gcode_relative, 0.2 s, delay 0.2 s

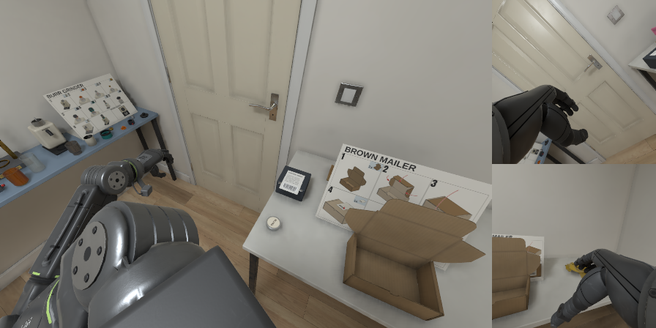R 415 -328 265, 42 56 -72, 91 -24 34, 81, tips 13 -10 103, 18 89 104, 3 90 105, -11 90 102, -24 88 86. L 183 587 249, 37 29 -88, -76 -46 -47, 34, tips 13 -16 104, 18 -63 105, 3 -63 105, -10 -63 102, -23 -65 92. Base. Head 52 43. Camera 101 63 696, 45 58 -68, 79 -61 0

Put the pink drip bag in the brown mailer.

T2 G91 G1 X0.0 Y0.0 Z0.0 A0.0 B0.0 C0.0 S33.8
M100 (base) -27.4 50.2 -6.9
